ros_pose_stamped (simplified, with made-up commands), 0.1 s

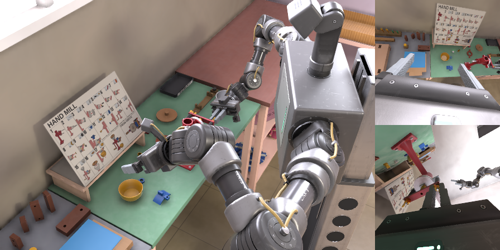R 342 -241 828, 42 91 0, -88 41 26, 12. L 511 272 1116, 60 -45 -66, -60 -80 0, 110. Base. Camera 318 1047 1908, 8 -75 -65, -99 -10 0
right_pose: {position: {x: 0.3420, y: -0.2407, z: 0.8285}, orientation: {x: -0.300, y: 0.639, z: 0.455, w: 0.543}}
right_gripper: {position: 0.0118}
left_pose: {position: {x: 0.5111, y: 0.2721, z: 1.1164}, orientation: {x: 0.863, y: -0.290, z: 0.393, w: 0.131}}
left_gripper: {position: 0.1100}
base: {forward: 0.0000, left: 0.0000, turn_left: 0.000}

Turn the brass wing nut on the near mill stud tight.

right_pose: {position: {x: 0.3422, y: -0.2407, z: 0.8284}, orientation: {x: -0.300, y: 0.639, z: 0.455, w: 0.543}}
right_gripper: {position: 0.0338}
left_pose: {position: {x: 0.5112, y: 0.2721, z: 1.1163}, orientation: {x: 0.863, y: -0.290, z: 0.393, w: 0.131}}
base: {forward: -0.0001, left: 0.0000, turn_left: 0.000}
